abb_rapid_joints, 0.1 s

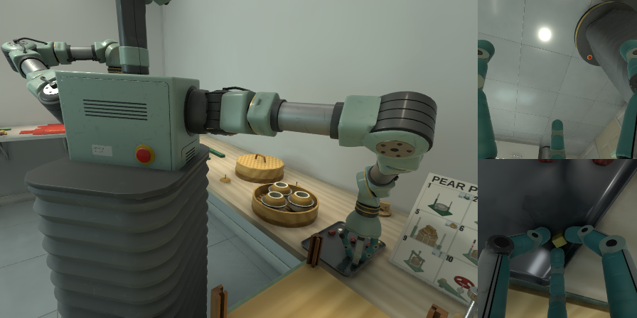R joints 78 119 -120 106 -111 58 -68, 86 -626 19, 0 -1 -100, -77 -64 0, 21, tips 0 -18 147, 17 9 147, -16 9 147. L joints 129 60 -106 120 -105 119 -72, 376 298 351, 0 0 -100, 0 -100 0, 142, tips 0 82 147, 71 -41 147, -71 -41 147. Torso joints 416. Base. Camera -533 -336 490, 94 12 -30, 14 -99 5
T_ROB_R: MoveAbsJ [77.6,119.0,-119.6,105.9,-111.5,57.5,-67.5], vmax, fine, tool0;
T_ROB_R: g_MoveTo 21.3;
T_ROB_R: Set_thumb [0.0,-18.4,146.9];
T_ROB_R: Set_index [16.6,9.4,146.9];
T_ROB_R: Set_middle [-16.0,9.2,147.1];
T_ROB_L: MoveAbsJ [128.7,60.1,-105.8,119.8,-105.1,119.0,-71.8], vmax, fine, tool0;
T_ROB_L: g_MoveTo 142.1;
T_ROB_L: Set_thumb [0.0,82.0,146.6];
T_ROB_L: Set_index [71.1,-41.0,146.5];
T_ROB_L: Set_middle [-71.1,-41.1,146.5];
Set_torso [415.9];
Set_base [0.0,0.0,0.0];

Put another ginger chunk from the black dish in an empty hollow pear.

T_ROB_R: MoveAbsJ [77.6,119.0,-119.6,105.8,-111.5,57.4,-67.5], vmax, fine, tool0;
T_ROB_R: g_MoveTo 11.3;
T_ROB_R: Set_thumb [0.0,-12.4,146.9];
T_ROB_R: Set_index [11.6,6.4,147.0];
T_ROB_R: Set_middle [-11.0,6.2,147.1];
Set_base [-0.1,0.0,0.0];
